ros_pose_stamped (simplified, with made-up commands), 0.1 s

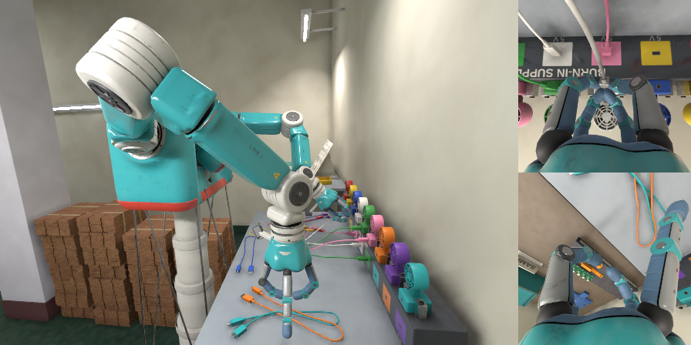R 409 -383 132, -1 0 -100, 100 9 -1, 13, tips 0 -13 111, 90 0 114, 0 13 111, -92 0 112. L 562 136 107, 74 4 -68, -52 68 -52, 5, tips 0 13 120, 14 0 121, 0 -5 117, -5 0 117. Base. Camera 466 -827 465, -22 96 -19, 97 22 -5
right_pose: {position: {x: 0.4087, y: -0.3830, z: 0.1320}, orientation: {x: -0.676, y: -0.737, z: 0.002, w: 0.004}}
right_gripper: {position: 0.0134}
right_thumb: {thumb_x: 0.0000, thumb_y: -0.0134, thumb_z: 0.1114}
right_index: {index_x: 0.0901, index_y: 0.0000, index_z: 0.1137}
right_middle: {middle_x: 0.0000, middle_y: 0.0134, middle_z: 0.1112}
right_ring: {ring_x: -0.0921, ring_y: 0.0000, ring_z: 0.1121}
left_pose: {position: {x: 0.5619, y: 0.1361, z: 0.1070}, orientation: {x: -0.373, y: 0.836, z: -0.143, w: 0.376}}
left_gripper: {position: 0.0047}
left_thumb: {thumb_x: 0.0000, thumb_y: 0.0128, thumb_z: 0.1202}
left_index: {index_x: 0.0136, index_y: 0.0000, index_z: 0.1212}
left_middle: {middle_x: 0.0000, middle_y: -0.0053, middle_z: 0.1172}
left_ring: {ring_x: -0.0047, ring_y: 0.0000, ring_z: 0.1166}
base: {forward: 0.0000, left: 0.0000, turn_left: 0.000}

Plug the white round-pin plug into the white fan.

right_pose: {position: {x: 0.4085, y: -0.3831, z: 0.1320}, orientation: {x: -0.676, y: -0.737, z: 0.002, w: 0.004}}
right_thumb: {thumb_x: 0.0000, thumb_y: -0.0128, thumb_z: 0.1118}
right_index: {index_x: 0.0937, index_y: 0.0000, index_z: 0.1105}
right_middle: {middle_x: 0.0000, middle_y: 0.0137, middle_z: 0.1114}
right_ring: {ring_x: -0.0954, ring_y: 0.0000, ring_z: 0.1090}
left_pose: {position: {x: 0.5439, y: 0.1343, z: 0.1215}, orientation: {x: -0.373, y: 0.836, z: -0.143, w: 0.377}}
left_gripper: {position: 0.0000}
left_thumb: {thumb_x: 0.0000, thumb_y: -0.0091, thumb_z: 0.1043}
left_index: {index_x: -0.0194, index_y: 0.0000, index_z: 0.0931}
left_middle: {middle_x: 0.0000, middle_y: 0.0177, middle_z: 0.0962}
left_ring: {ring_x: 0.0182, ring_y: 0.0000, ring_z: 0.0966}
base: {forward: -0.0001, left: 0.0000, turn_left: 0.000}
